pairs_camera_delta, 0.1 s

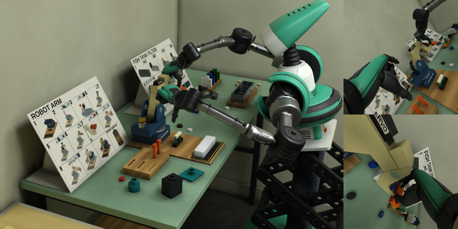R 7 -131 2080, 14 67 73, -92 -19 35, 29, tips 15 25 125, 23 69 125, 6 69 125, -10 42 58, -22 41 53. L -13 -32 1713, -27 53 80, 36 83 -42, 72, tips 15 12 123, 15 -106 123, 6 -44 74, -10 -40 66, -21 -39 60. Base. Camera 910, 2 -91 -41

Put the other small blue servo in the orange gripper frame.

R: position x=+1 y=-11 z=-5 grip=+2 thumb thumb_x=+0 thumb_y=-1 thumb_z=+0 index index_x=+0 index_y=+0 index_z=+0 middle middle_x=+0 middle_y=+0 middle_z=+0 ring ring_x=+0 ring_y=-1 ring_z=+5 little little_x=+0 little_y=-1 little_z=+4 | L: position x=+6 y=-7 z=+17 rotation rx=-0.3 ry=+0.4 rz=+0.4 grip=-10 thumb thumb_x=+0 thumb_y=-7 thumb_z=+1 index index_x=+0 index_y=+14 index_z=+2 middle middle_x=+0 middle_y=+0 middle_z=+0 little little_x=+0 little_y=+0 little_z=-1 | base forward=+0 left=+0 turn_left=+0.0
